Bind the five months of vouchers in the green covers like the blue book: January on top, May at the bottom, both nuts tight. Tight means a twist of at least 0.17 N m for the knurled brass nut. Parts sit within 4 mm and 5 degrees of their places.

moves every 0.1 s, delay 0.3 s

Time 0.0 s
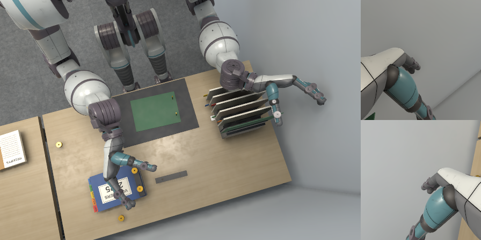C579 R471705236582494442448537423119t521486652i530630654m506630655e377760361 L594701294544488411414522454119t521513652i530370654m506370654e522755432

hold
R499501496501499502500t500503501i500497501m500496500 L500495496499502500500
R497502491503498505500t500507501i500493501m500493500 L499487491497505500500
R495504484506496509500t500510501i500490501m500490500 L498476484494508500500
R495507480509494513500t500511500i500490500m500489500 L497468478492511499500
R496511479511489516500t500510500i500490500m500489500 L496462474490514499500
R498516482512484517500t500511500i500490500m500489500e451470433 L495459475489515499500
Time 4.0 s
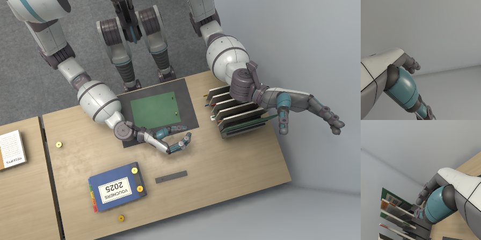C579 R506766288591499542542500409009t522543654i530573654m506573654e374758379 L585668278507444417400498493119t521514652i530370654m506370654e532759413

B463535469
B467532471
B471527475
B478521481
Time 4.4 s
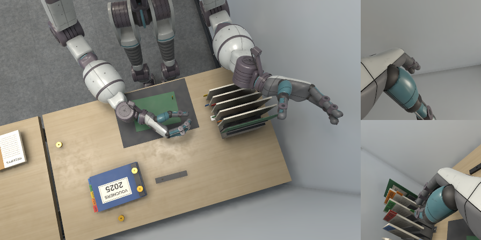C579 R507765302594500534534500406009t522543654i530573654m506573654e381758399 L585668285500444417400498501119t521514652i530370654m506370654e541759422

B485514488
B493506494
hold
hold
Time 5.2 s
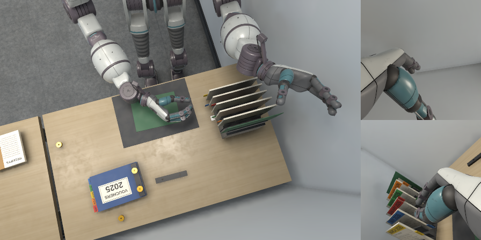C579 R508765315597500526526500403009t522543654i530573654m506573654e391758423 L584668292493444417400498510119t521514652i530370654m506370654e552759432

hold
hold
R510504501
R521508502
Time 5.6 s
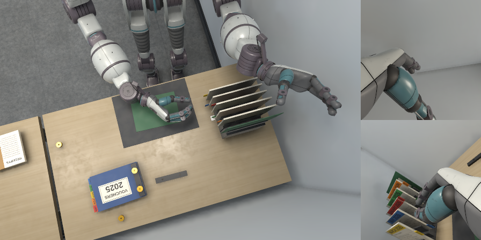C579 R509765315596500526526500404009t522543654i530573654m506573654e391758422 L585668292493444417400498510119t521514652i530370654m506370654e552759432

R532512504500499501500
R535513504e516504489
R534510505e508502486
R528505506e506502489
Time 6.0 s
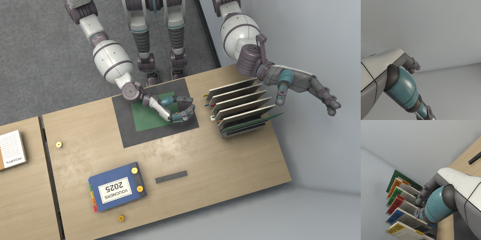C579 R514768315596500526526500404009t522543654i530573654m506573654e396759422 L584668292493444417400498510119t521514652i530370654m506370654e552759432

R522501506e506502494
R518500506e502501493
R515499504e499499490
R513500504e498499491
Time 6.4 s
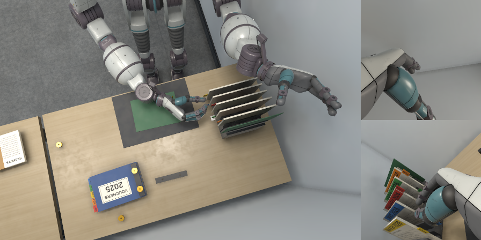C579 R526771317596500527527500404009t522543654i530573654m506573654e399760418 L585668292493444417400498510119t521514652i530370654m506370654e552759432

Re499500495
R503501501500500500500
hold
R500499500t500503499i500499500m500499500
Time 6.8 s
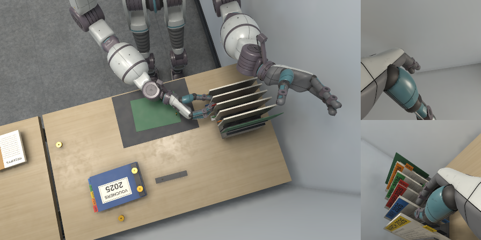C579 R533771319596501527527500404009t522543654i530573654m506573654e400760415 L585667292493444418400498510119t521514652i530370654m506370654e552759432

Rt500507499i500496500m500496500
Rt500506500
R500500499i500495500m500495500
Rt500503499i500497499m500499500
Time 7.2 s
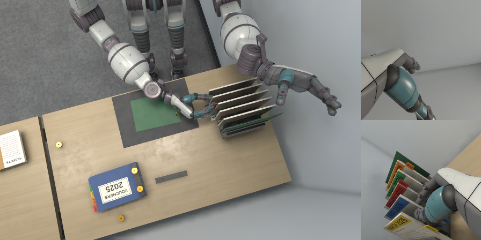C579 R533771319596501527527500404008t522544653i530573654m506573654e400760414 L585668292493444417400498510119t521514652i530370654m506370654e552759432

Rt501513495i500492497m500496498
Rt502523490i499486494m500494496
R500500500t503525490i499485494m501493496
Rt503525490i499484493m501492496
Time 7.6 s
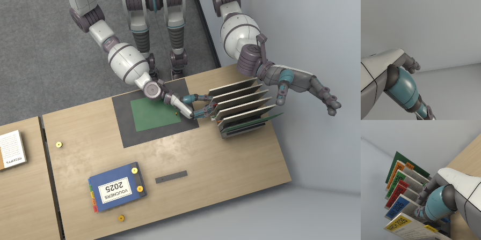C579 R533771319596501527527500404003t522547654i530570655m506570655e400760414 L584668292493444417400498510119t521514652i530370654m506370654e552759432

hold
hold
Ri500484494
hold
R500501500
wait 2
R491500498
R482499495
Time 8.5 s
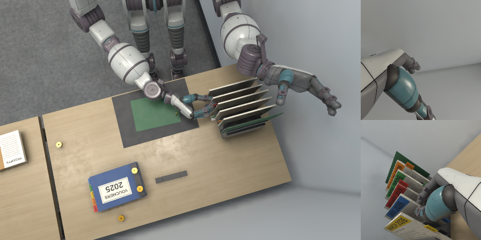C579 R533771319596500527527500404000t522548653i529569654m506569654e400760414 L584668292493444417400498510119t521514652i530370654m506370654e552759432

R475495493
R472490492
R468483491e470492493
R463477489
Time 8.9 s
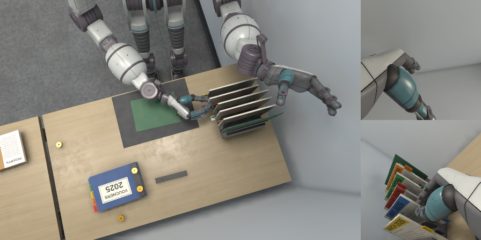C579 R529771318596501527527500404000t522548653i529569654m506569654e398760415 L585668292493444417400498510119t521514652i530370654m506370654e552759432

R459471488
R457470488
R456469488
R456469488
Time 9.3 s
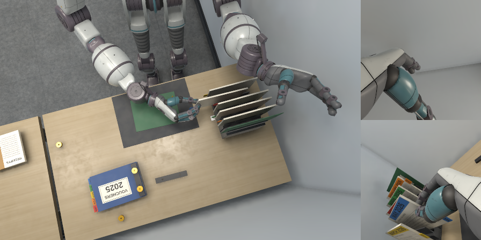C579 R515763314596501527527500404000t522548653i529569655m506569654e386757413 L585668292493444417400498510119t521514652i530370654m506370654e552759432

R454473488504500500500e458479491
R454478489509500501500
R459488492514500502500
R468497496517501503500
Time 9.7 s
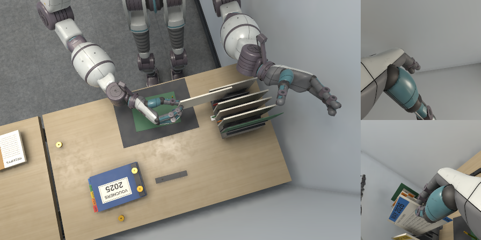C579 R496751309596501527527500404000t522548653i529569655m506569653e370751410 L585668292493444417400498510119t521514652i530370654m506370654e552759432

R476505498519501504500
R479507499519501504500m500493498
R481509500519500504500
R481509500519500505500
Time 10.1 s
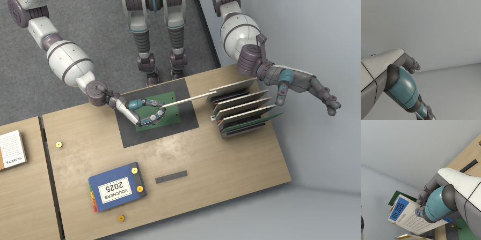C579 R479747306597500526525525406000t522548653i529569655m506569653e345734403 L584668292493444417400498510119t521514652i530370654m506370654e552759432

R480509500519501505500
R479510500519501505500
R480512500519501505500
R480511499518501505500e483473485
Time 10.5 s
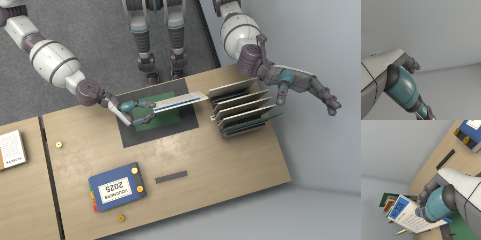C579 R471750306597499524521550416000t522548653i529569655m506569654e333721395 L584668292493444417400498510119t521514652i530370654m506370654e552759432

R481512500518501505500
R480513499519501505500
R481515500519500505500
R480514500519500504500
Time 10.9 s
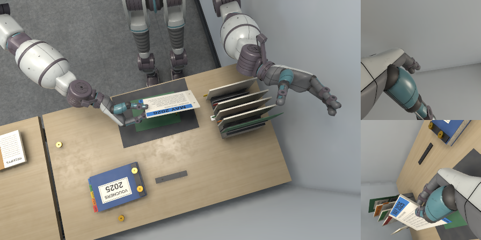C579 R464754306597500522516569430000t522548653i529569655m506569654e327712391 L585668292493444417400498510119t521514652i530370654m506370654e552759432

R481515500519501504500
R480516500519501505500
R481516500518500505500
R481516499518500505500
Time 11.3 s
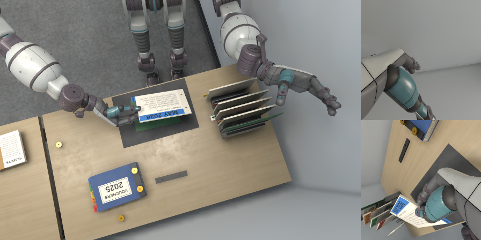C579 R456761306598500521511587452000t522548653i529569655m506569654e323705387 L584668292493444417400498510119t521514652i530370654m506370654e552759432

R481516499518501505500
R482515499517501504500
R485513500514500504500
R489510500511500503500
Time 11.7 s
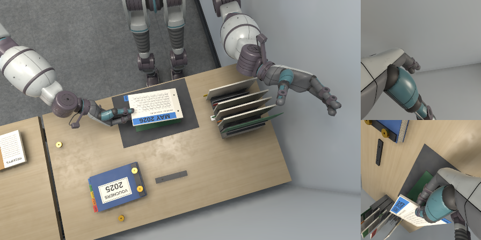C579 R448767306598501519504597476000t522548653i529569655m506569654e322702384 L584668292493444417400498510119t521514652i530370654m506370654e552759432

R492507500508500502500
R494505501506500501500
R497502500
hold
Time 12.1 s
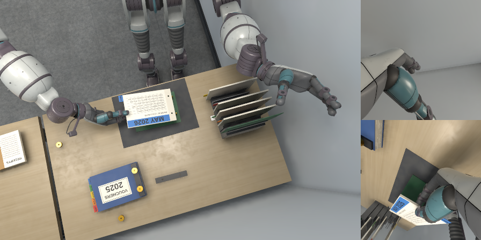C579 R441773305598502518498600496000t522548653i529569654m506569654e322701381 L584668292493444417400498510119t521514652i530370654m506370654e552759432

hold
hold
R505502500
R510504501500499499500
R513505501
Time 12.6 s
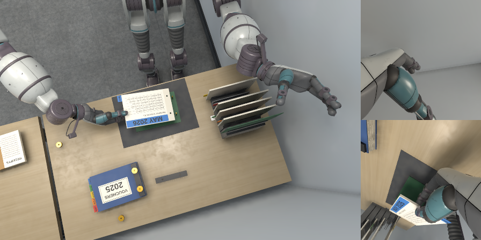C579 R441773305598502518498600499000t522548653i529569654m506569654e322701381 L584668292493444417400498510119t521514652i530370654m506370654e552759432

R513505501499499499500
R510504501
R507503501
R504503500
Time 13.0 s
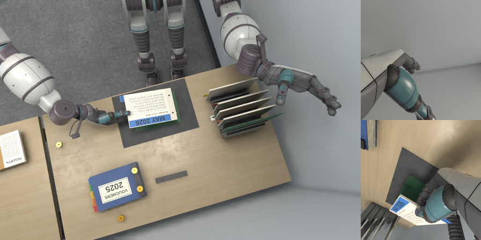C579 R444775306598502519498600498000t522548653i529569654m506569654e324704380 L584668292493444417400498510119t521514652i530370654m506370654e552759432

R502504501
R500505501
R500505500
R500506500
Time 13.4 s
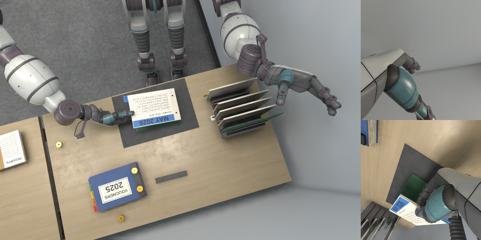C579 R447776306598502520499600498000t522548653i529569654m506569654e326706380 L584668292493444417400498510119t521514652i530370654m506370654e552759432

R500506500
R499506500
R499506500
R500504500
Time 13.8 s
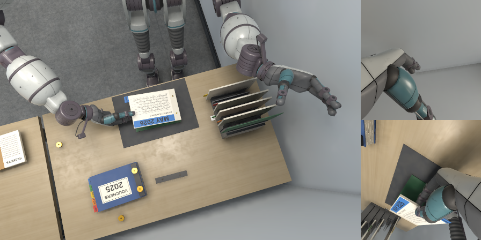C579 R447778306598502520499600497000t522548653i529569654m506569654e327707380 L584668292493444417400498510119t521514652i530370654m506370654e552759432

hold
hold
hold
R501503500499499504500t502520493i500488496m500495498
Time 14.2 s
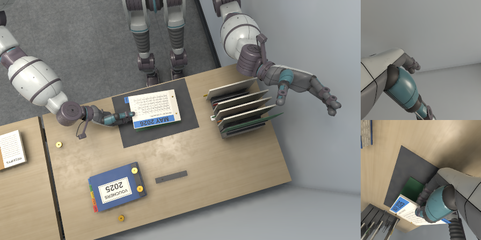C579 R447781306598502520499600498001t522548653i529569654m506569654e327709380 L584668292493444417400498510119t521514652i530370654m506370654e552759432

R502505501498499508500t501507498i500496499m500498499
R503506501497500512500t500499500i500501500m500501500
R504507501496501515500
R503507500495500518500i500501500m500501500
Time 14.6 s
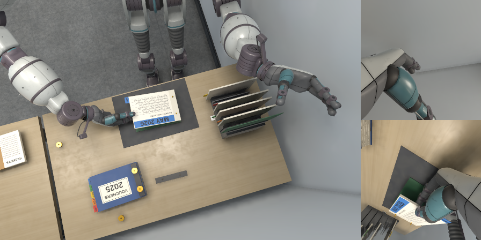C579 R447782306598508521493600496001t521547653i530569655m506569654e327708378 L584668292493444417400498510119t521514652i530370654m506370654e552759432

R503506501495500519500t500500499i500501500m500501500
R504505501495500520500t500497500i500503500m500503500
R504505501496500519500t500494500i500505500m500506500e507500484
R504503500496500518500t500495500i500505499
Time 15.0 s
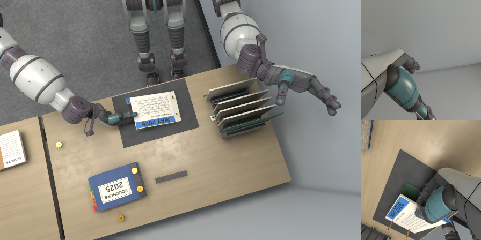C579 R448786306593532519470595490004t521546653i529571655m506571655e327705374 L584668292493444417400498510119t521514652i530370654m506370654e552759432

R503502500496500517500i500504499m500502500
R500501499497500513500
R494500498498500508500
R487500498499500504500i500499500
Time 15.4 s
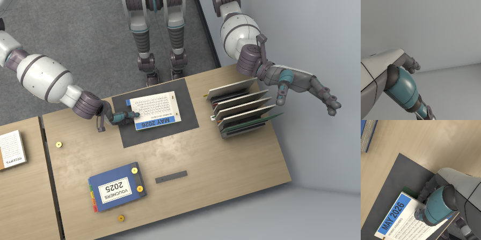C579 R449789306582555516447583485015t521541653i530577654m506576655e330706368 L585668292493444417400498510119t521514652i530370654m506370654e552759432

R485498497499500501500t500501501i500501501
R490493497498499496500t500502501i500497501
R498487498495497493500t500502500i500496500
R505482499492496489500t500503499i500498499m500498499
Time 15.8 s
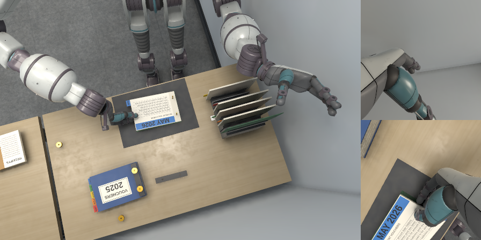C579 R445789306577562515441579484016t521541653i530577654m506576655e331705367 L585668292493444417400498510119t521514652i530370654m506370654e552759432

R510478500491495486500t500501500i500497500m500497500
R511476500490494485500
R512474500489494484500
R513474500489494484500
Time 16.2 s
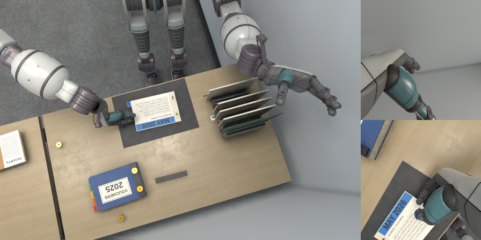C579 R446782305585552514453584473011t522543653i530575654m506574654e325700372 L585668292493444417400498510119t521514652i530370654m506370654e552759432

R513475499490494484500
R514475498489494484500e493491505
R514475498489494484500
R516476499489494484500
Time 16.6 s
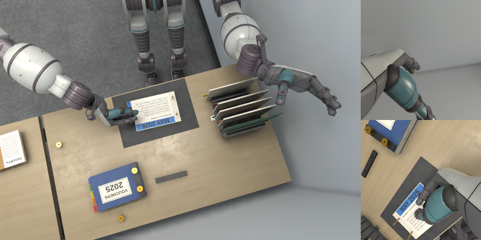C579 R452771305592535515475586456009t521543654i529573655m506573655e321696376 L584668292493444417400498510119t521514652i530370654m506370654e552759432

R518478499488494484500
R521480499487495485500
R524482498487495486500
R528484497487495486500
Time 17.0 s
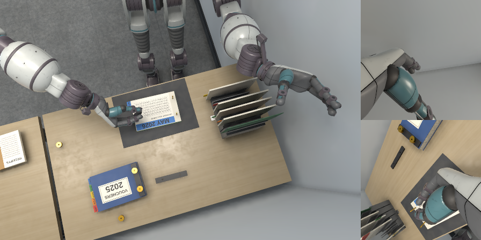C579 R459760304597517520498581441009t521543654i530573655m506573655e320695377 L584668292493444417400498510119t521514652i530370654m506370654e552759432

R532487497486496487500
R538492497484497489500
R542496497483497490500
R548502497482498491500
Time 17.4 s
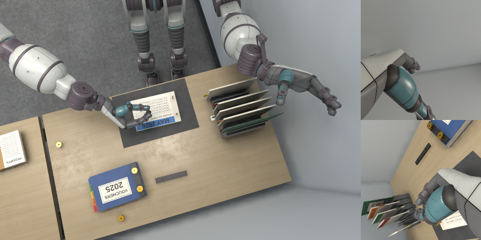C579 R468753303597505524515569429009t521543654i530573655m506573655e324702378 L584668292493444417400498510119t521514652i530370654m506370654e552759432

R553507497482500493500
R556510497482501495500
R556510497481501495500
R555511496481501495500
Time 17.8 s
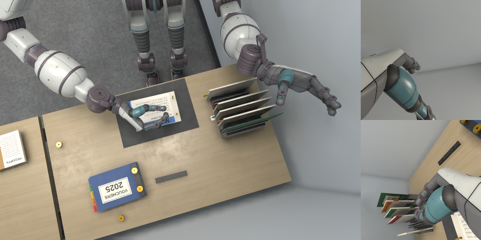C579 R489753302596498528526544414009t521543654i530573655m506573655e343727381 L584668292493444417400498510119t521514652i530370654m506370654e552759432

R555512497482501496500
R551511497483501496500
R544510498485501496500
R532508499489501498500e546519513
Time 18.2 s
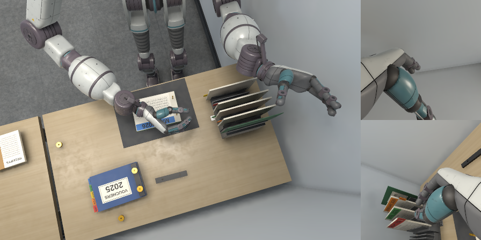C579 R509757300596499528528521406009t521543654i530573655m506573655e362742385 L584668292493444417400498510119t521514652i530370654m506370654e552759432

R521504499493501499500e528509505
R510502499e513504502
R503501500e505502502
R500501500500500500500
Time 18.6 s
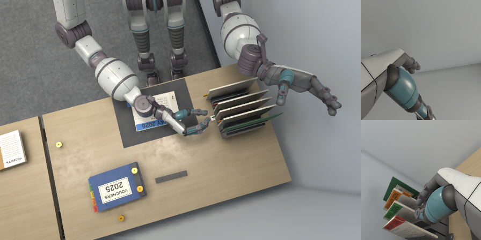C579 R526761300596501528528502404009t521543654i530573655m506573655e388756393 L585668292493444417400498510119t521514652i530370654m506370654e552759432

hold
hold
R509500502
R517500504499500500500
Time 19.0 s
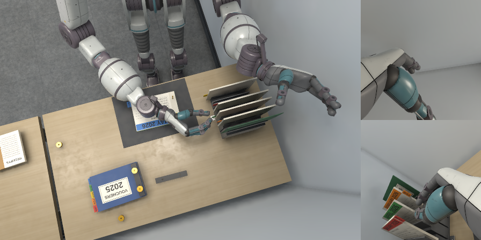C579 R528761299596501528528500404009t521543654i530573655m506573655e392757393 L584668292493444417400498510119t521514652i530370654m506370654e552759432

R520499505
R517500504e508501496
R515499504e506500495
R513500504e506500497
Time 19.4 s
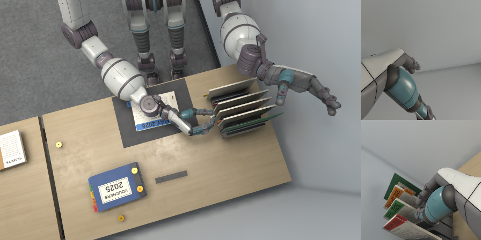C579 R532761300596501528528499404009t521543654i530573655m506573655e394757393 L584668292493444417400498510119t521514652i530370654m506370654e552759432

R508500502
R503500501
hold
Rt500503500i500497500m500498500
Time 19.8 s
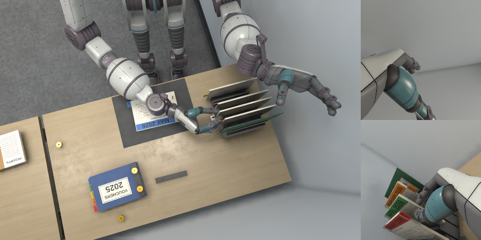C579 R538761302596501528528499404009t521543654i530573655m506573655e398758391 L584668292493444417400498510119t521514652i530370654m506370654e552759432

Rt500506500i500494500m500495500
R500500499i500494500m500495500
Rm500494500
Rt500507498i500495498m500498499
Rt502517494i500490496m501496497
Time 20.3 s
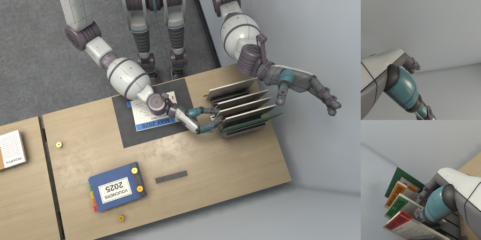C579 R538761302596501528528499404005t521545654i530570655m506571655e398758391 L584668292493444417400498510119t521514652i530370654m506370654e552759432

Rt503526489i500484493m501494495
Rt503528489i499482493m501492496
Ri499482492m500491496
hold
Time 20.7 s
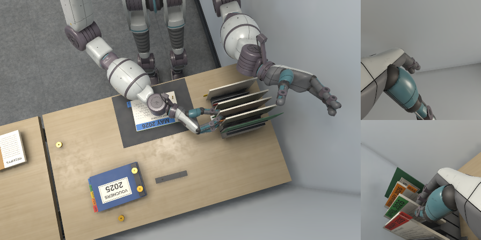C579 R538761302596501528528499404001t522547654i530568655m506569655e398758391 L585668292493444417400498510119t521514652i530370654m506370654e552759432

hold
R492500498
R483498495
R475496492
R472492491
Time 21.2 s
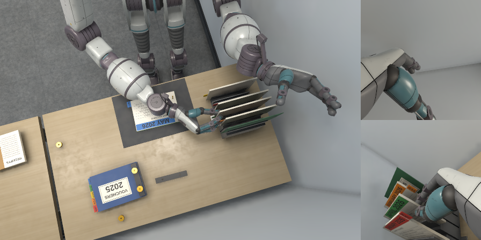C579 R537761302596501528528499404000t522547653i531568655m506568654e397757391 L585668292493444417400498510119t521514652i530370654m506370654e552759432

R467487490
R462482489e469490496
R457478488e465488496
R454477487e465487497
